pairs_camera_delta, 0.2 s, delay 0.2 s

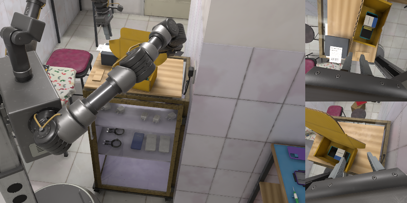R 54 -228 1463, -23 26 94, 95 -16 27, 66. L -220 -332 1520, 13 78 62, -21 63 -75, 23. Base. Camera 1970, 5 -75 -66

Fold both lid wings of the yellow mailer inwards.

R: position x=+7 y=-11 z=+25 rotation rx=+0.0 ry=+0.0 rz=-0.5 grip=-3 | L: position x=+4 y=-10 z=+20 rotation rx=+0.4 ry=-0.2 rz=+0.2 | base forward=+0 left=+0 turn_left=+0.0
